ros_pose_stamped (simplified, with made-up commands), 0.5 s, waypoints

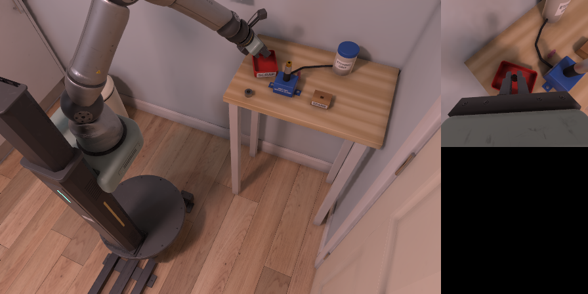R 521 -391 76, 50 -41 -76, -63 -77 1, 11. Base. Camera -360 -642 890, 48 25 -84, 40 -92 -5
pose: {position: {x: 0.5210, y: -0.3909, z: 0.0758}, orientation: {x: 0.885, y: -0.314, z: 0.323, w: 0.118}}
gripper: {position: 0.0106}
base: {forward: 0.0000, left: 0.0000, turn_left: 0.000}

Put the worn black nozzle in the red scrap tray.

pose: {position: {x: 0.5220, y: -0.3888, z: 0.0667}, orientation: {x: 0.886, y: -0.313, z: 0.323, w: 0.117}}
gripper: {position: 0.0000}
